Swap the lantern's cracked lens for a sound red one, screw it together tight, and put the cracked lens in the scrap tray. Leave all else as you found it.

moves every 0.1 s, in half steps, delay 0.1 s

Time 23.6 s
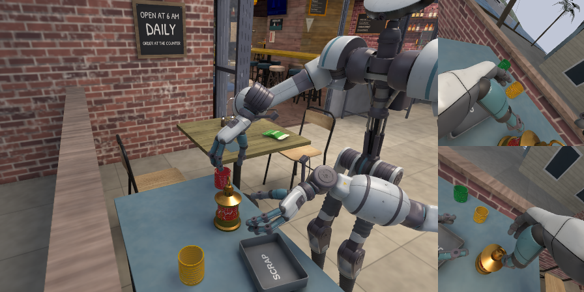C524 R514610454500600500408500460052t522521653i533594655m509593655e541595573 L535636424412540524522491597112t522508653i534376655m509376654e696631403

Rt500509500i500495500m500495500 L510554575484520481500e491498501
Rt500509500i500495500m500495500 L510546567486518485500e489496497
Rt500502499m500497499 L508534551489514490500e491498496
Rt501512497i499490498m500491497 L504526535493510492500e493502500
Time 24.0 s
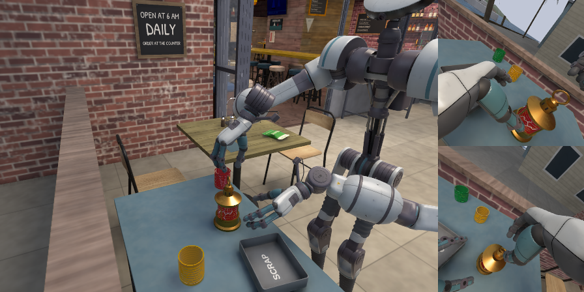C524 R514610454500600500408500460033t522531653i533585655m509585655e541595573 L537648440421553530535499594112t522508653i534376655m509376654e694631404

Rt500501500i500498500m500498500 L502514520497506495500
Rt500503500i500498500m500499500 L501504509
Rt501513497i500494499m500494499
Rt500499501i500502500m500502501
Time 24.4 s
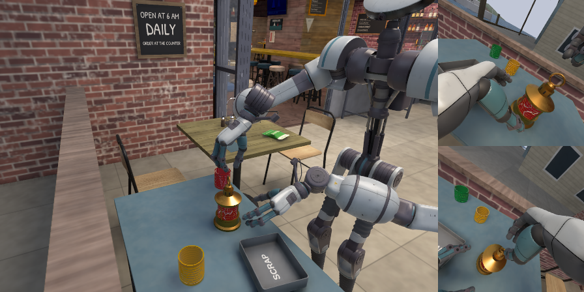C524 R514610454500600500408500460025t522536652i533580654m509581654e541595573 L538651444423556531538500592112t522508653i534376655m509376654e694632404

Rm500503501
R500502500t499491502 L499502498
R498508504 L496504500
R495516508 L490510506
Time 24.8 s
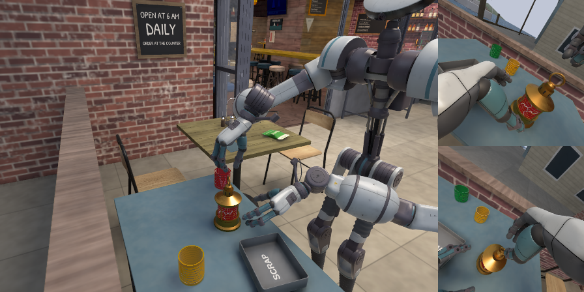C524 R514611454500600500408500460027t522534653i533582654m509582654e542596573 L538651444423556532538500592112t522508653i534376655m509376654e693632404

R492530514499502498500 L481518511
R489544516e509508527 L473526514
R493552511 L461536517
R498552504 L450542521e456512529
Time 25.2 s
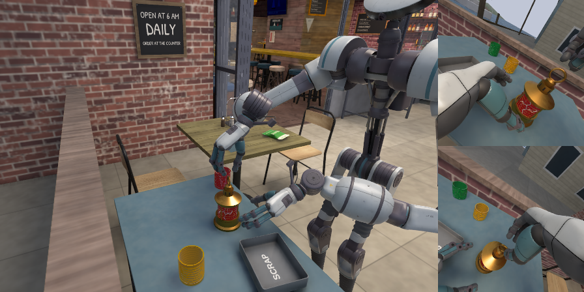C524 R513618457501600500408501461028t521534653i533582654m509582654e544598578 L533656446423556532538500592112t522508653i534376655m509376654e688635409

R500540500 L446546523
R499522498 L446540523
R500510500 L454534521
L464526514
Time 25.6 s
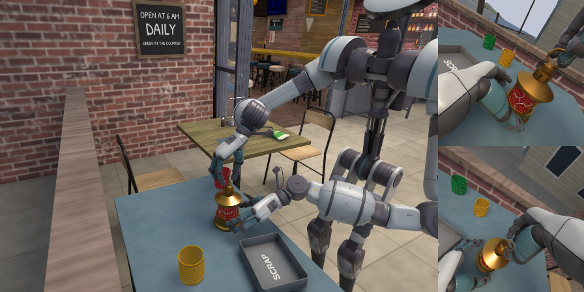C524 R513626457501600500408501461028t521534653i533582654m509582654e545600579 L521665451423556532539500592112t522508653i534376655m509376654e678637417

L479516508
L489508504
hold
hold
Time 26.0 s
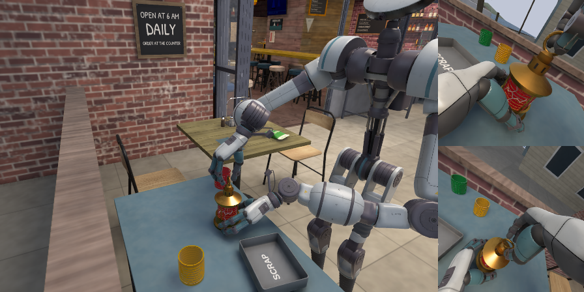C524 R513626457500600500408500461028t521534653i533582654m509582654e545600579 L517668453423556532538500592112t522508653i534376655m509376654e675638419

hold
L500502500
Rt500502500i500499500m500499500 Lt500498500i500502500m500502500
R500502500t500505500i500496500m500495500 Lt500494500i500505500m500505500
